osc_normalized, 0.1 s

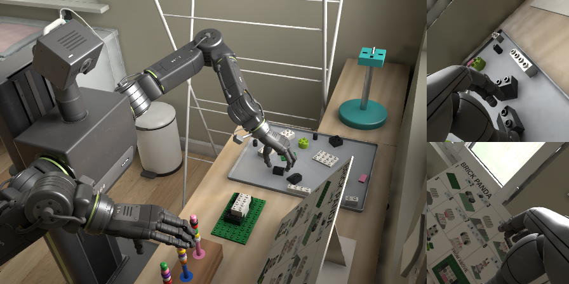R 470 -280 286, 31 14 -94, 85 40 34, 81, tips 13 -10 103, 18 89 104, 3 90 105, -11 90 102, -24 88 86. L 522 244 36, 7 0 -100, -100 -2 -7, 42, tips 13 -12 104, 20 -67 105, 5 -67 105, -9 -34 56, -18 -33 50. Base. Camera 771 -652 854, -36 70 -61, 91 40 -8

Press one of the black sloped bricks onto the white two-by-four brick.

[0.000, 0.000, 0.000, 0.000, 0.000, 0.000, -1.00, 0.000, 0.000, 0.000, 0.000, 0.000, 0.000, 0.000, 0.000, 0.000, 0.000, 0.000, 0.000, 0.000, 0.000, 0.000, -0.003, 0.000, -0.024, 0.000, 0.000, 0.000, -0.04, 0.000, 0.000, 0.000, 0.000, 0.000, 0.000, 0.000, 0.000, 0.000, 0.000, 0.000, 0.000, 0.000, 0.000, 0.000, 0.000, 0.000, 0.000]
